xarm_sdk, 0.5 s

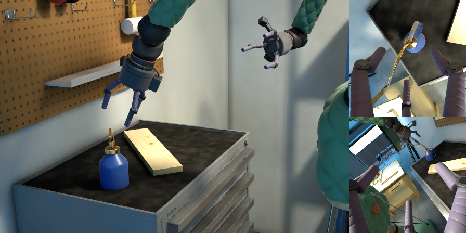R 443 -247 1268, 28 96 -7, 96 -28 -1, 102. L 647 248 1169, 42 4 -91, -15 -98 -12, 87. Camera -49 1282 1514, 45 -85 -28, -89 -46 -3
right.set_servo_cartesian([442.6, -246.8, 1267.5, -170.5, -86.0, 64.1])
right.set_gripper_position(849)
left.set_servo_cartesian([646.9, 248.3, 1169.1, -172.5, -23.6, -12.0])
left.set_gripper_position(725)

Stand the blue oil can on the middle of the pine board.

right.set_servo_cartesian([444.4, -246.1, 1267.2, -171.1, -85.9, 64.6])
left.set_servo_cartesian([678.6, 246.6, 1081.6, -172.7, -23.5, -11.9])
